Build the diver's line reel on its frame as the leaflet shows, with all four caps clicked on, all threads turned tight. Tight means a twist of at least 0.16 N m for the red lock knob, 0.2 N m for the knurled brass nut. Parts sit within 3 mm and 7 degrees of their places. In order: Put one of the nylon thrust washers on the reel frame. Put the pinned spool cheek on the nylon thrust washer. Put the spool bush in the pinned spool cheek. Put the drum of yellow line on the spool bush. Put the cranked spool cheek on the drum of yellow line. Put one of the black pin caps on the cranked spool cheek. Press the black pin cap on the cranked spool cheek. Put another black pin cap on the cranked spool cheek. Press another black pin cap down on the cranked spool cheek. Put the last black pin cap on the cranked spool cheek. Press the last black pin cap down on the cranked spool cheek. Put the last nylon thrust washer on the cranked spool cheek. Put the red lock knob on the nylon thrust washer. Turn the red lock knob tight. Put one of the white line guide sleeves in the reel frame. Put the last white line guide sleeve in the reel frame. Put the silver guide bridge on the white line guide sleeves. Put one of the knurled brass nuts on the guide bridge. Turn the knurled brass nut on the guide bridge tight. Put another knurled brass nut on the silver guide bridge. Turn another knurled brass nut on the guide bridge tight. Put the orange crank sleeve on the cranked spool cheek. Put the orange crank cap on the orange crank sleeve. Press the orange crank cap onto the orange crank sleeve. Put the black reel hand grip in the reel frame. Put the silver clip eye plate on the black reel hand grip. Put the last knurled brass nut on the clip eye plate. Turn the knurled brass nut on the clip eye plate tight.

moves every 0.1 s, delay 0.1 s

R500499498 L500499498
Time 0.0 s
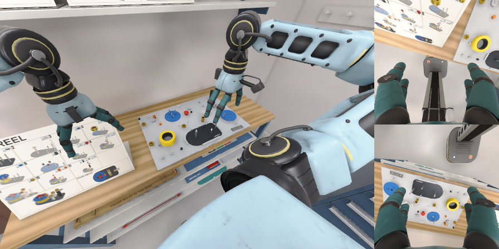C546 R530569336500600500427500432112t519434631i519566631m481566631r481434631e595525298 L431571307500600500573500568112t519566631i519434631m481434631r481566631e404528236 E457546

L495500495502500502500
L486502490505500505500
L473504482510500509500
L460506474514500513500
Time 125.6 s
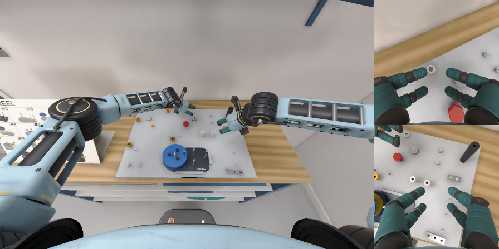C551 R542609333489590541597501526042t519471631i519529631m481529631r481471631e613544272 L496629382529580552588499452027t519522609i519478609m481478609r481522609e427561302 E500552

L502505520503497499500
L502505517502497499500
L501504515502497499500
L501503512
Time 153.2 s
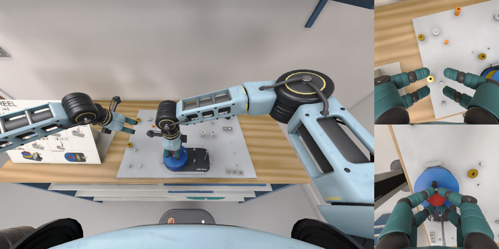C551 R485620310500600500537500593002t519491629i519509630m481510630r481491630e558544303 L432609334511590542597500474020t519518609i519482609m481481609r481519609e374550256 E500552

R501499499500573500500m500486494e497494499
R501499498501572500500
R501499498501572500500
R501499498500572500500i500490496m500488495r500510496
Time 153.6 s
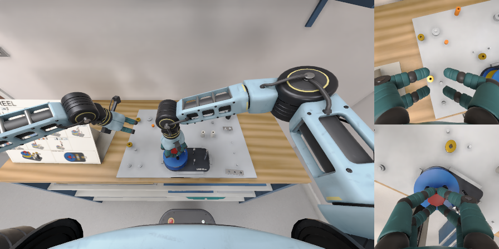C551 R485620310500600500592500540001t519491630i519508630m481509630r481492630e558542303 L432609334511590542597500474020t519518609i519482609m481481609r481519609e373549256 E500552

R501499499500572500500t500506498i500491496m500489495r500509496
R501499499500572499500r500508496
R501499499500572499500i500492497m500490496r500508497e495493499
R501499499500573500500t499505498i500493497m500491496r500507497
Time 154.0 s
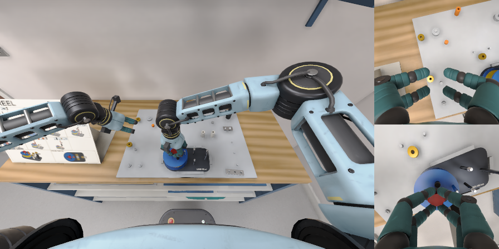C551 R485620310500600500583499444002t519491630i519509630m481509630r481491630e557539303 L432608334511590542597500474020t519518609i519482609m481481609r481519609e373549256 E500552

R501499499500573500500t499504498i500494497m500492496
R501499499500572500500i500494498m500493497r500506498
R501499499500572499500t500504499i500495498r500505498
R501499498500572499500t500505498i501494497m501492496r501506497
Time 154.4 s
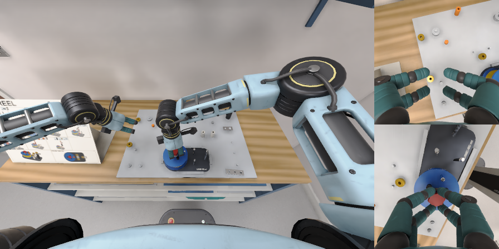C551 R485620310500600499519499402002t519490630i519509630m481510630r481491630e556538302 L432609334511590542597500474020t519518609i519482609m481481609r481519609e373549256 E500552

R501499499500572499500t500503499i500496498m500495498r500504498e494489497
R501499499501572500500t500501500i500499500m500499500r500501500
R501499499501563500500t500498500i500502500m500502500r500498500
R501499498500540500500t500496500i500504500m500504500r500496500
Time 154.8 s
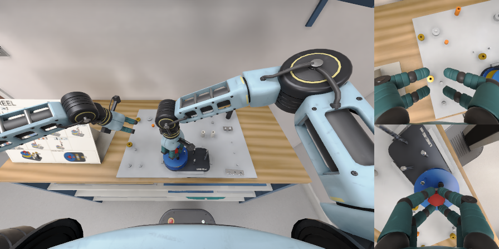C551 R485619310501600500436500423003t519490630i519510630m481510630r481491630e554534301 L432608334511590541597500474020t519518609i519482609m481481609r481519609e374549256 E500552

R501500499500518500500t500493500i500507500m500507500r500493500
Rt499492500i500509500m500508500r500491500
Rt500495501i500509501r500491501
Ri500505501r500495501
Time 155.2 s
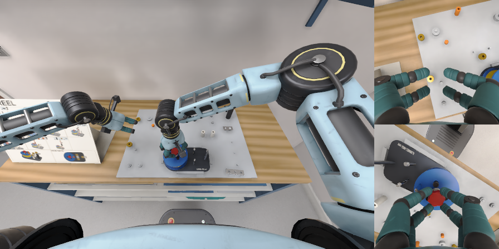C551 R485619310501600500413500451016t519483630i519515630m481516631r481485630e554532301 L432608334511590542597500474020t519518609i519482609m481481609r481519609e374549256 E500552

R501499499500491500500i500501501r500499501
R501499499500468500500
R501499499500446500500m500500501r500501500
R501500499500432500500
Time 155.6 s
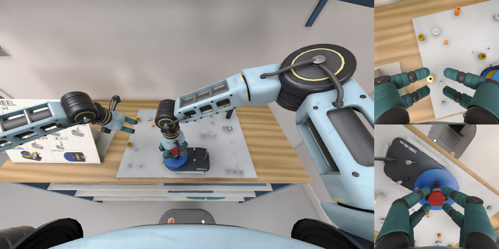C551 R485619310501600500420500440022t519481631i519520631m481519631r481480631e554533301 L432608334511590542597500474020t519518609i519482609m481481609r481519609e374549256 E500552

R501500499499428501500
R501500499499428500500
R501499499500428500500
R501499499500428500500
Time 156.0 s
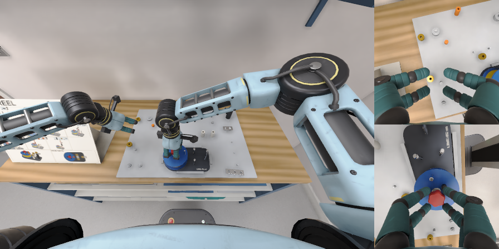C551 R485619310500600499493499400022t519481631i519519631m481519631r481481631e556537302 L432608334511590542597500474020t519518609i519482609m481481609r481519609e373549256 E500552

R501499498500428501500
R501500498500428501500
R502500499500428501500e502505501
R501500499500428501500
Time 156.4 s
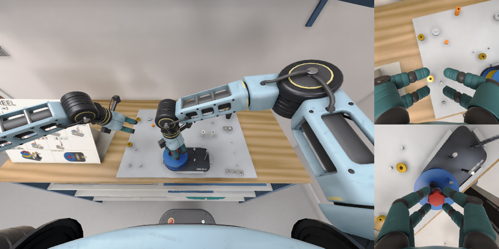C551 R485619310501600499574499432022t519481631i519519631m481519631r481481631e557540303 L432608334511590542597500474020t519518609i519482609m481481609r481519609e373549256 E500552

R501499499500428500500
R501499499500428500500
R501499499500428500500
R501500499500428501500
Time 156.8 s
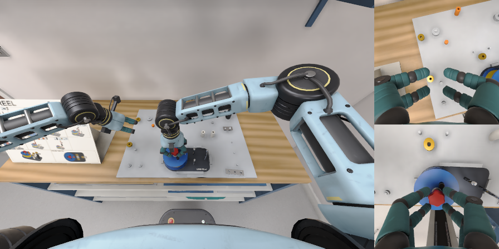C551 R485620310501600500599499515022t519481631i519519631m481519631r481481631e557542303 L432609334511590542597500474020t519518609i519482609m481481609r481519609e373549256 E500552

R501500499500428501500
R501500499500428501500
R501500499499428500500e501501500
R501500499499428500500
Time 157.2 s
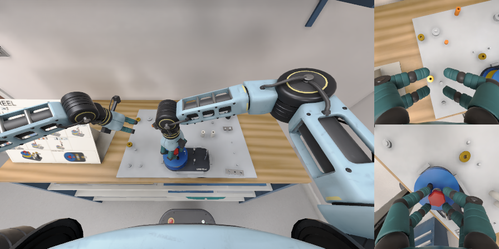C551 R485620310500600500540500591022t519481631i519519631m481519631r481481631e558544303 L432609334511590542597500474020t519518609i519482609m481481609r481519609e373549256 E500552

R501499499500428500500t500506500i500495500m500494500r500505500
R501499499500428500500
R501499499500437501500t500506500i500495500m500494500r500505500
R501499499500460500500t500504500i500495500m500495500r500505500
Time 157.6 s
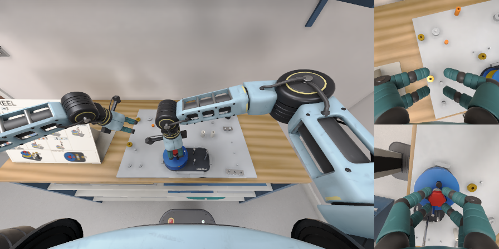C551 R485620310501600500464500593015t519485631i519516631m481516632r481484631e558544303 L432609334511590542597500474020t519518609i519482609m481481609r481519609e374549256 E500552

R501500499500491500500t500505498i500494498m500493497r500506498
R500500499500527500500t499509496i500488495m500487494r500512495
R501500499500554500500
R501499498500568500500i500490496m500488495r500510496
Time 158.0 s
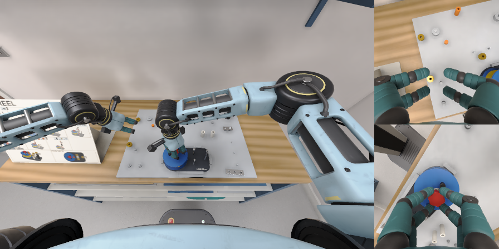C551 R485620310500600500452501588003t519491630i519510630m481510630r481490630e558545303 L432609334511590542597500474020t519518609i519482609m481481609r481519609e373549256 E500552

R501499498500572500500t500507497i500489495m500488495r500511495e499493499
R501499498501572500500i500488495m500487495r500511495
R501498499501572500500
R501498499501572500500i500489495m500489495
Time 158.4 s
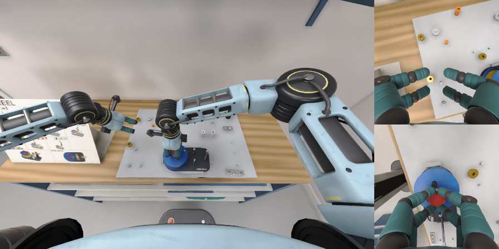C551 R485619310500600500537500593001t519492629i519509630m481508630r481491629e558542303 L432608334511590542597500474020t519518609i519482609m481481609r481519609e373549256 E500552

R501499499500572500500t499505498i500490496r500509496
R501499499500572500500i500492496m500491496r500508496
R501499499500573500500t499504499m500492497r500507497
R500499499500573499500i500493497m500493497
